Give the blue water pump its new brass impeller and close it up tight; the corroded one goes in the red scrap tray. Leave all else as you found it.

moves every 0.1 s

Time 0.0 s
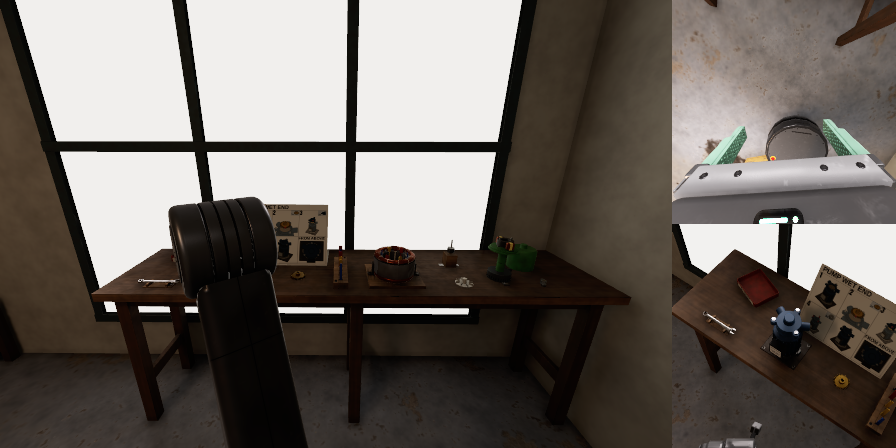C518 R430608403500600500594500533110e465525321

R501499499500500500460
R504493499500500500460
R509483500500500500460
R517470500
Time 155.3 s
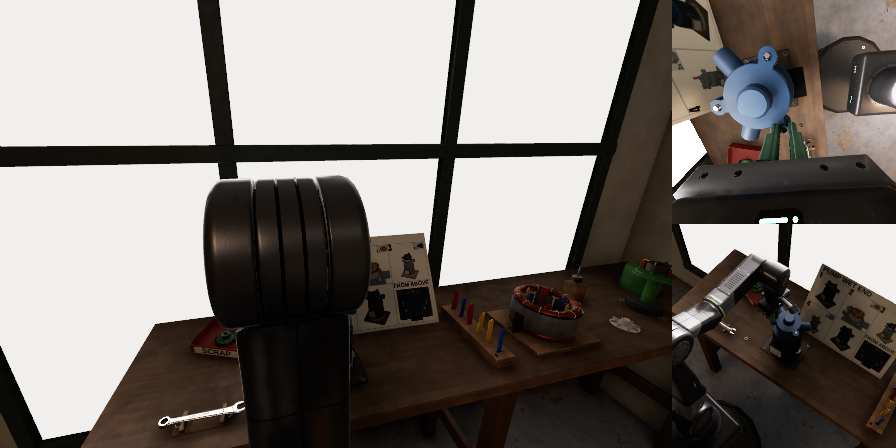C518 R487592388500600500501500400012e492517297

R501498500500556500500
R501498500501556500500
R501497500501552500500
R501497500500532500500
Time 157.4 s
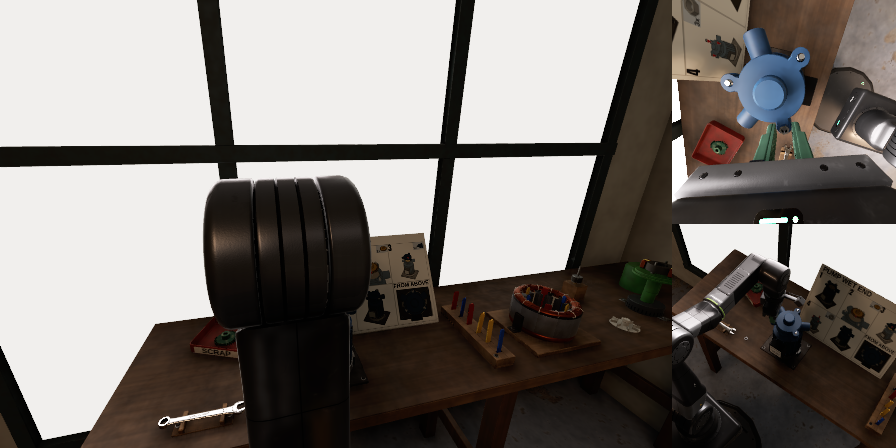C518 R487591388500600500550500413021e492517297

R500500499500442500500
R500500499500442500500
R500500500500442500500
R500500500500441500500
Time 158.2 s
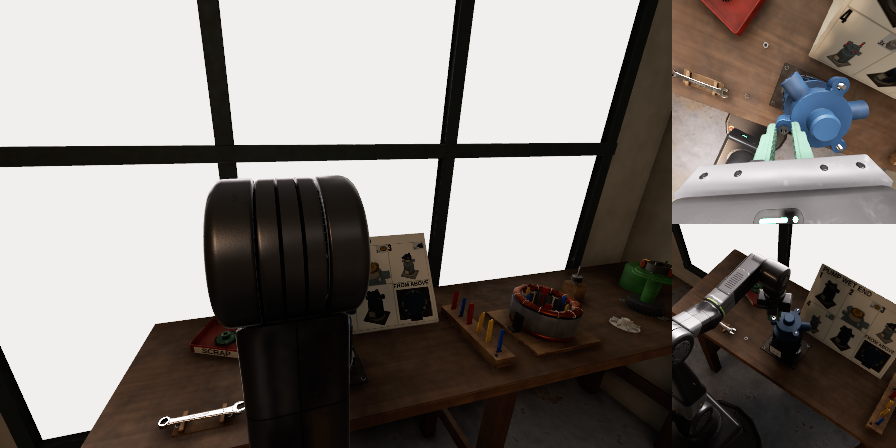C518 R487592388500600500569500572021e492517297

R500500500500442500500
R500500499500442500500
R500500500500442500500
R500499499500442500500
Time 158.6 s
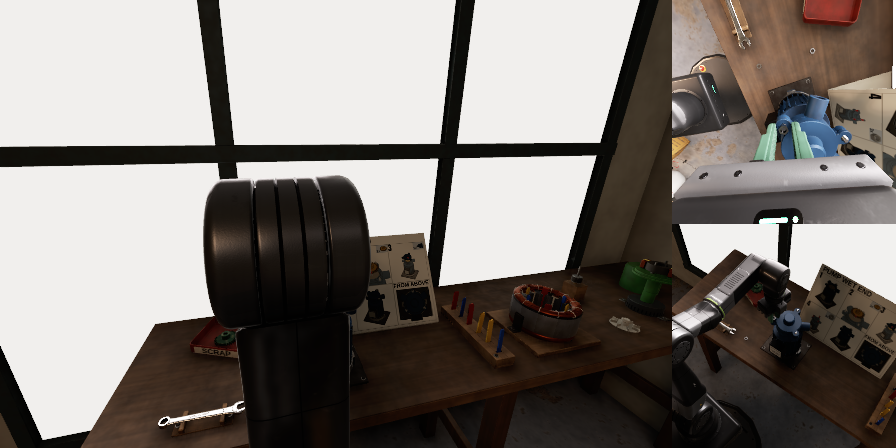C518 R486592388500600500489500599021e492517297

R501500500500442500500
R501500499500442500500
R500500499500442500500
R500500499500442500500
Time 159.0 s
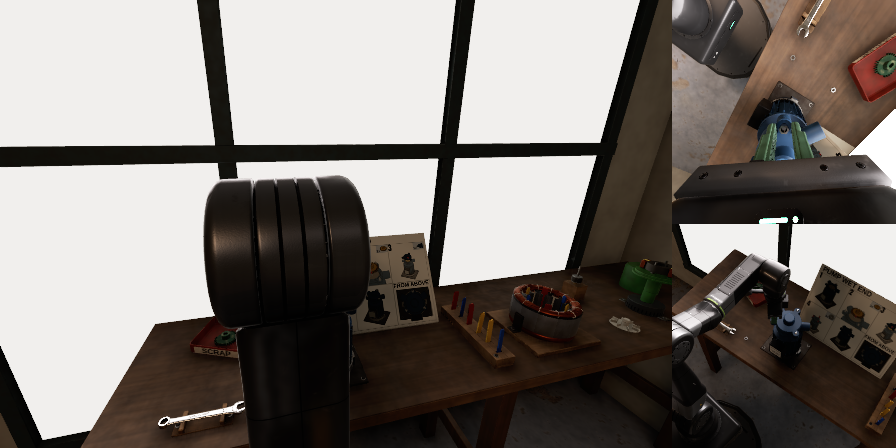C518 R487592388500600500423500564021e492517297

R500500500500455500479
R500500500500478500500
hold
hold
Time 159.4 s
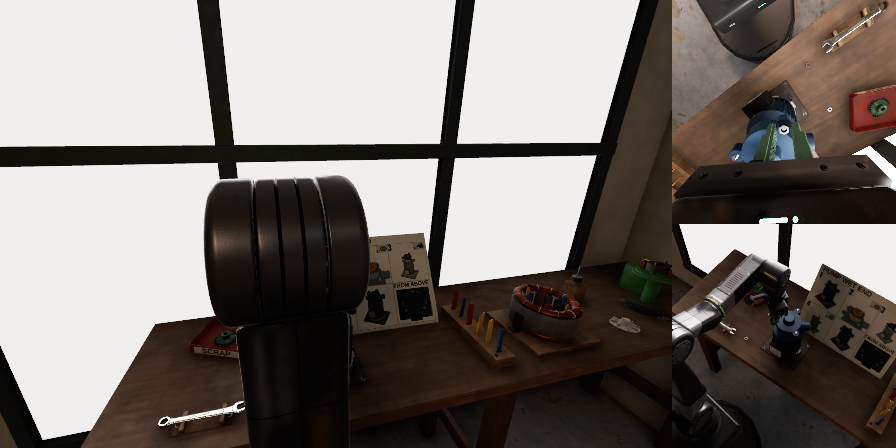C518 R487592388500600500404500528017e492517297

hold
hold
R500499499501513500500
R500499499501536500500
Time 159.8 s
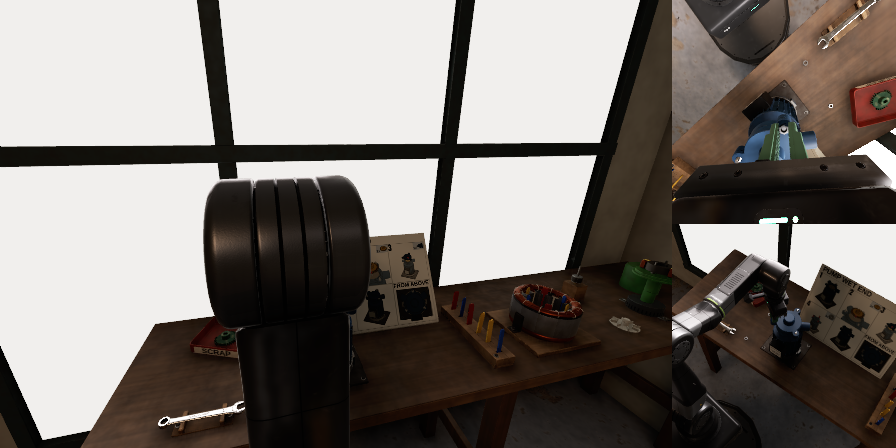C518 R487592388500600500409500542012e492517297

R500499499500552500500
R500499499500557500500
R500499500500558500500
R500499500500558500500
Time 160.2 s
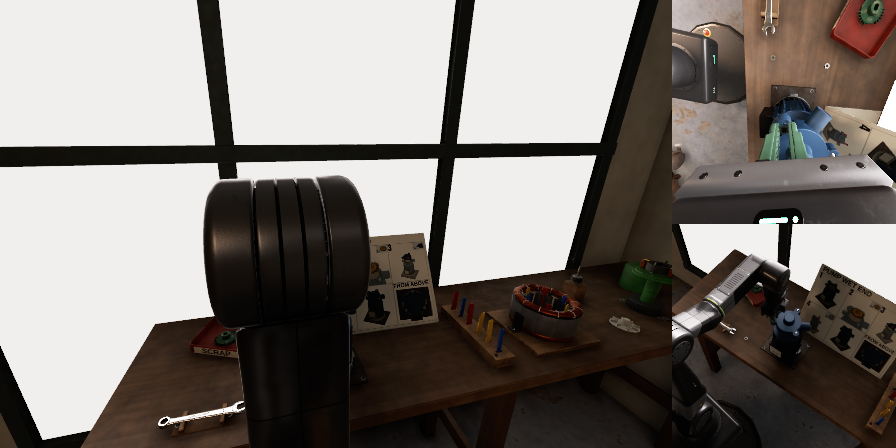C518 R487592388500600500472500596012e492517297

R500499500500558500500
R500499500500558500500
R499499500501558500500
R500499500501558500500
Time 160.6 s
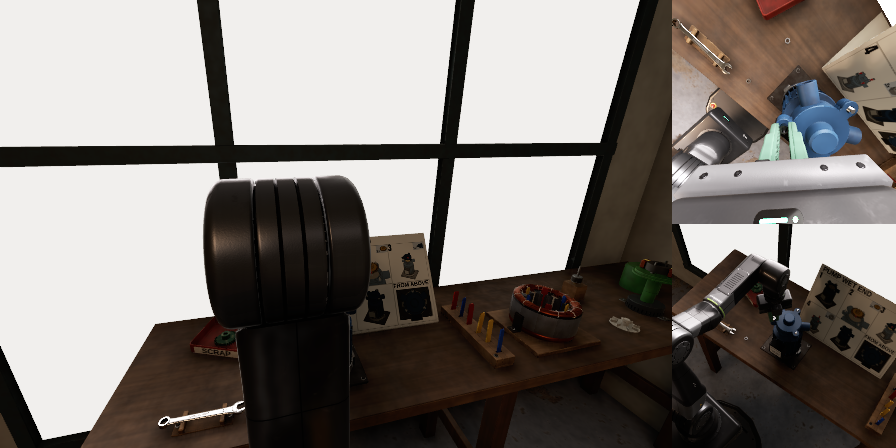C518 R487592388500600500555500583012e492517297

R500499501500558501500
R500499501500559500500
R500499501501559500500
R500499501501558500500
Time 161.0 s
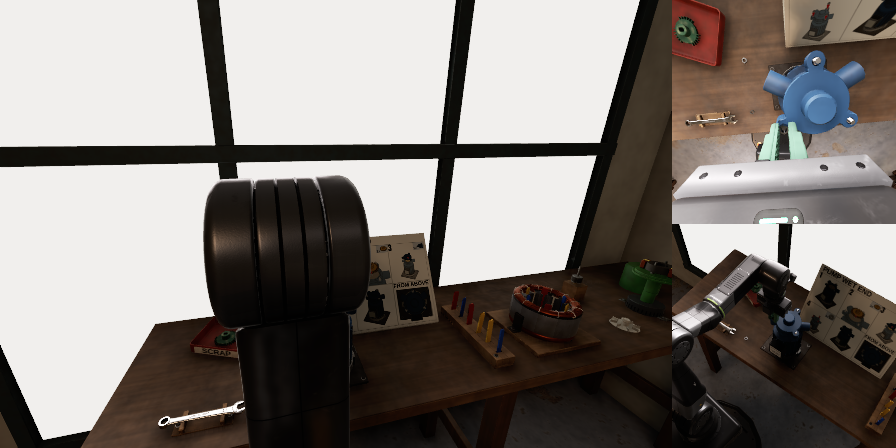C518 R487592388500600500599500510012e492517297

R500499501501558500500
R500499501501558500500
R501499501500558500500
R501499501500558500500
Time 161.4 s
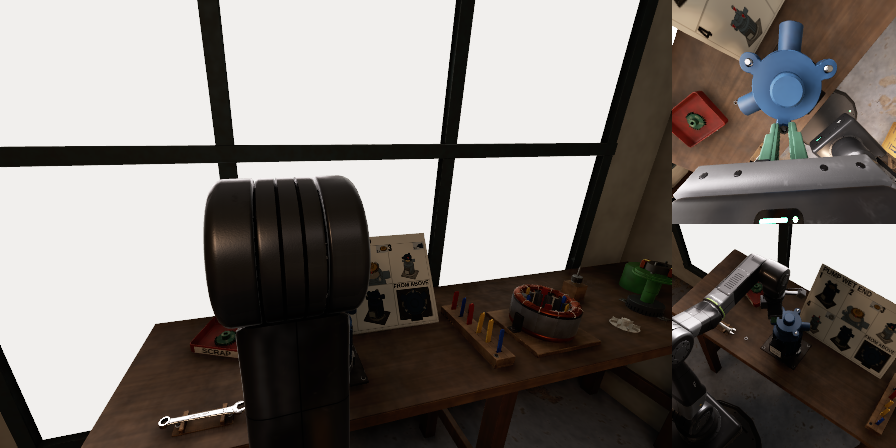C518 R486592388500600500579500439012e492517297

R501499501501558500500
R501499501501558500500
R501499501501558500500
R501499500500559500500
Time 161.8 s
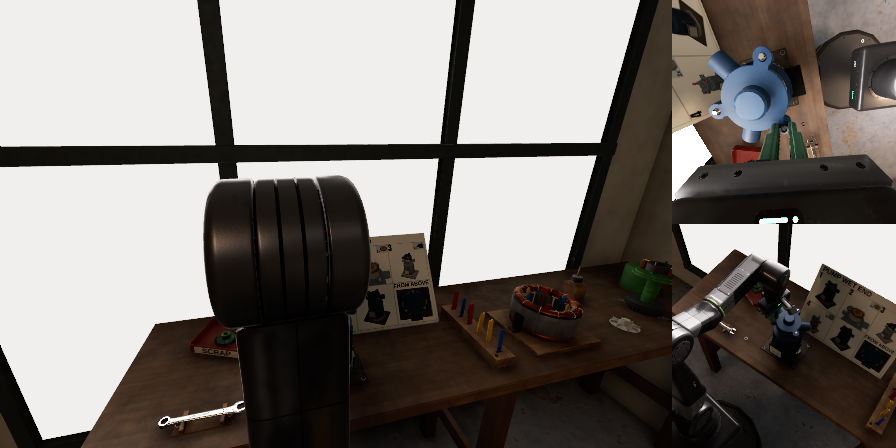C518 R486592388500600500493500400012e492517297

R501499500500559500500
R501499500500558499500
R501499500500545499500
R501499500500522500500
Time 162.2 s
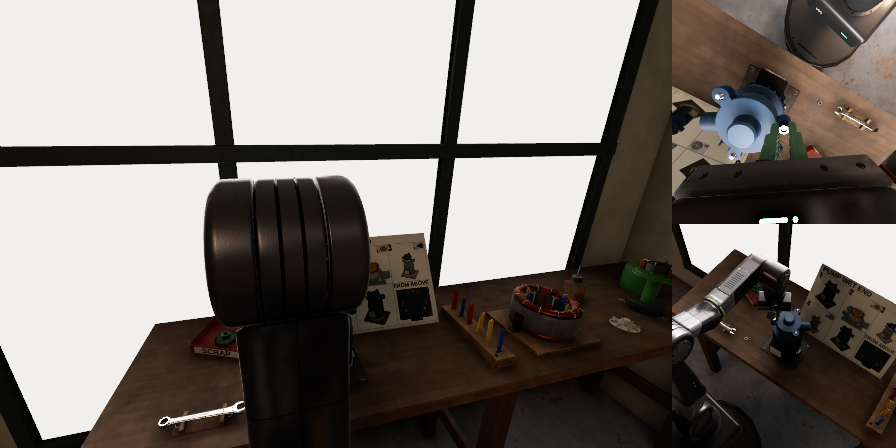C518 R486592388500600500431500427012e492517297

hold
hold
R501499500500500500510
R501499500500500500509
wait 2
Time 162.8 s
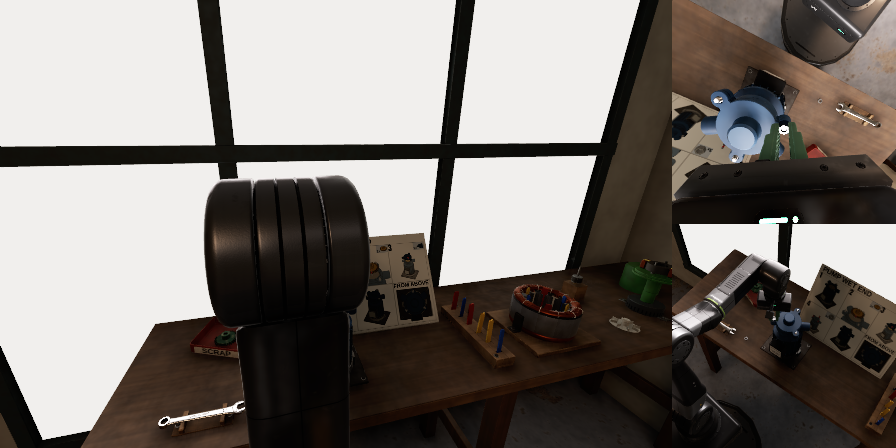C518 R487592388500600500427500432018e492517297

hold
R500500499
R500500499500495500500
R500500499501475500500
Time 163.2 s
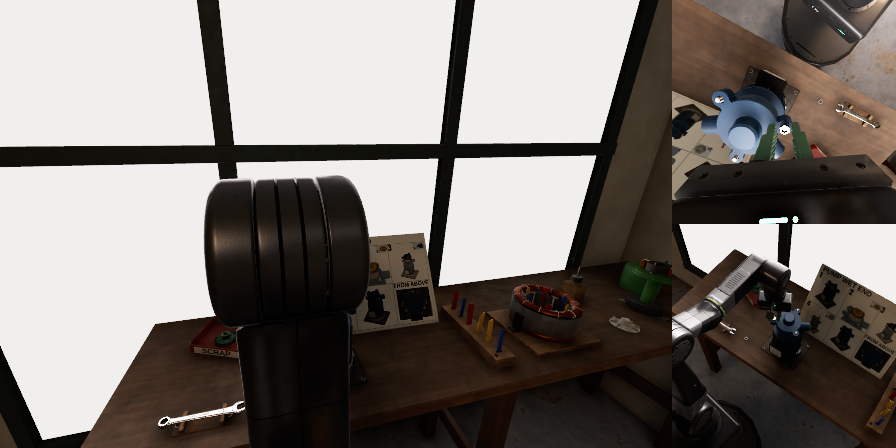C518 R487592388500600500429500429021e492517297

R500500499501454500500
R500500499500444500500
R500500500500442500500
R500499500500442500500
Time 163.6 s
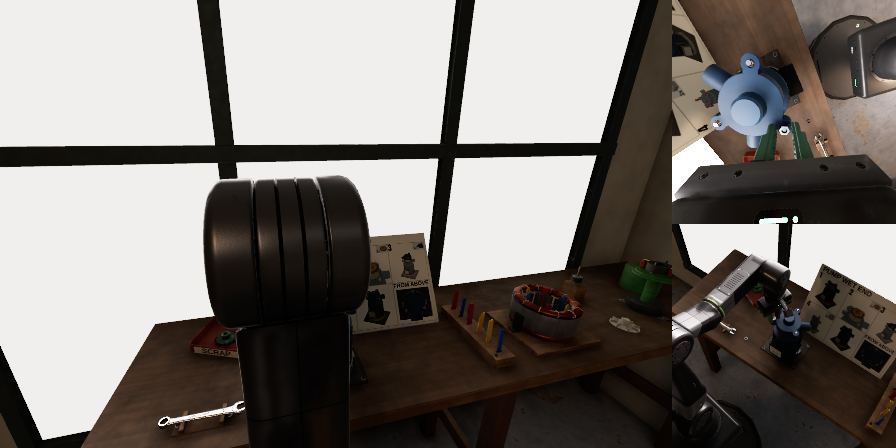C518 R487592388500600500498500400021e492517297

R500499499500442500500
R500500499500442500500
R500500500500442500500
R500500500500442499500
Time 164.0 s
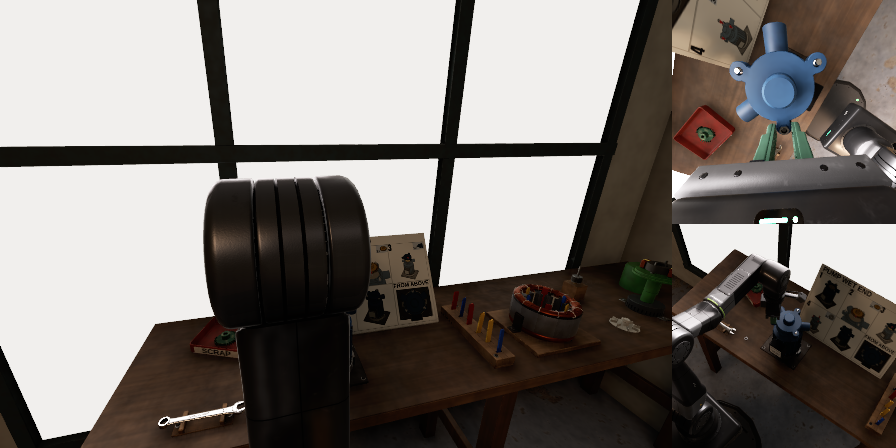C518 R487592388500600500575500434021e492517297

R501499499500442499500
R500499499500442500500
R500500500500442500500
R500500500500441500500
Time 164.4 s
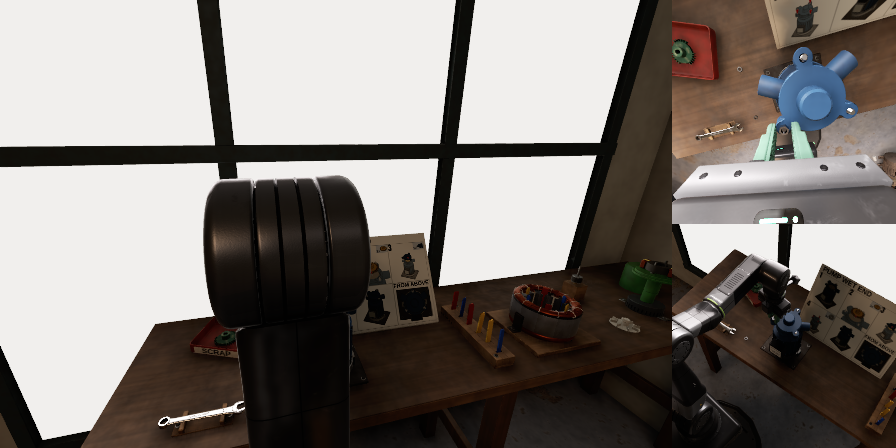C518 R487592388500600500599500515021e492517297

R500500499500441500500
R500499499500442500500
R500499499500442500500
R500500500500442500500
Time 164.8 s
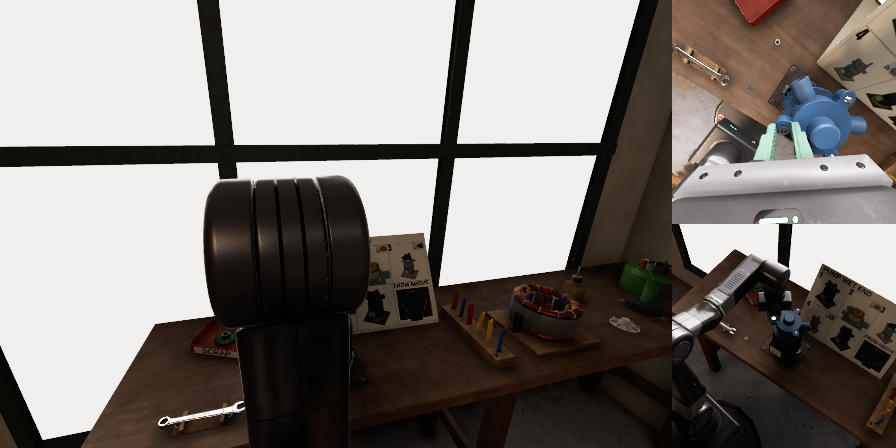C518 R487592388500600500561500579021e492517297

R501500500500442500500
R501500500500442500500
R500499499500442500500
R500499499501442500500
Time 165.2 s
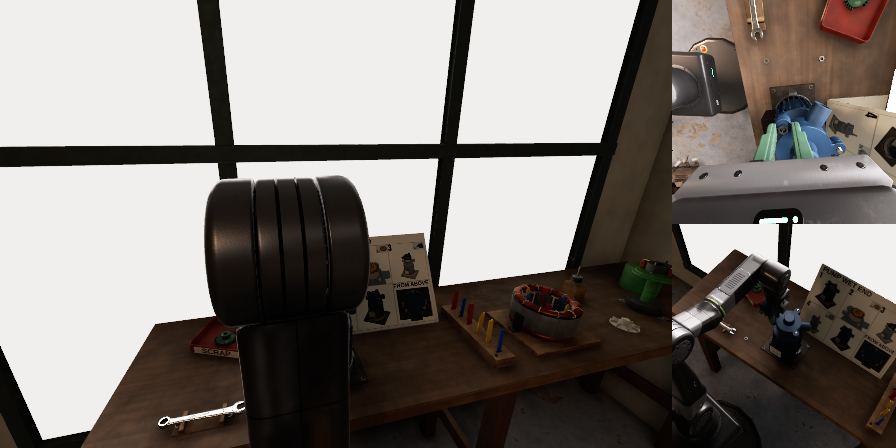C518 R487592388500600500468500595021e492517297

R500499499501442500500
R500500499500442500500
R500500500500446500479
R500500500500466500500
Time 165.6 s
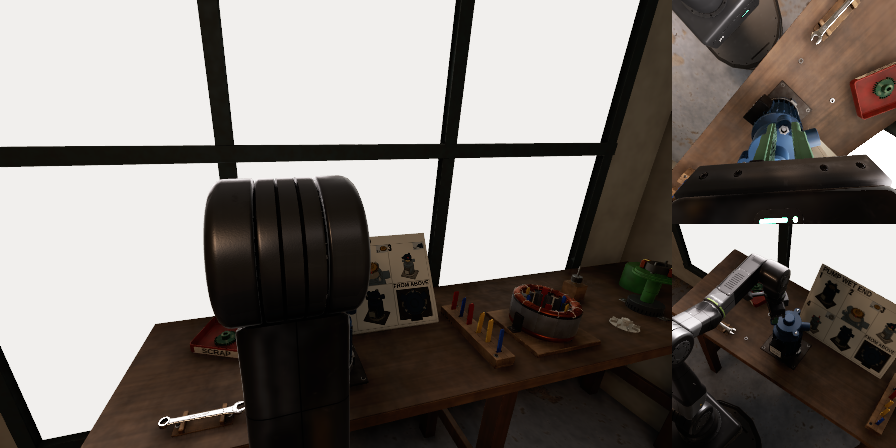C518 R487592388500600500408500538021e492517297

R500500499500488500500
R500500499500498500500
R500500499500504500500
R500500499500524500500
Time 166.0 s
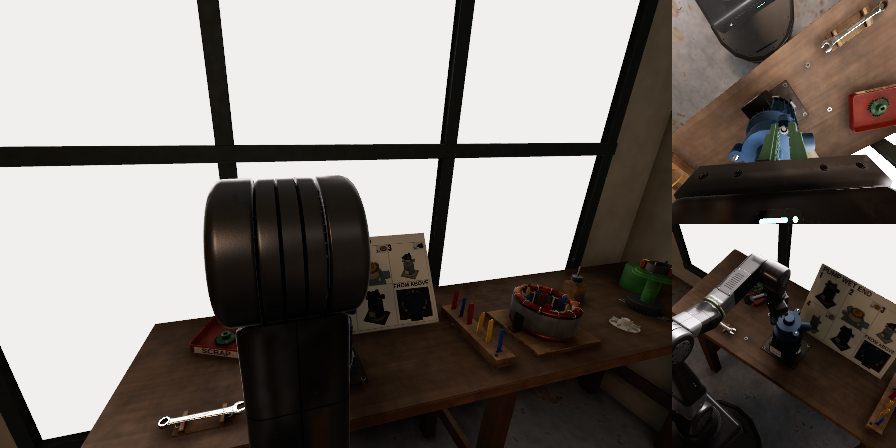C518 R487592388500600500405500530012e492517297

R500500499500546500500
R500500499500556500500
R500500499500558500500
R500500500500558500500
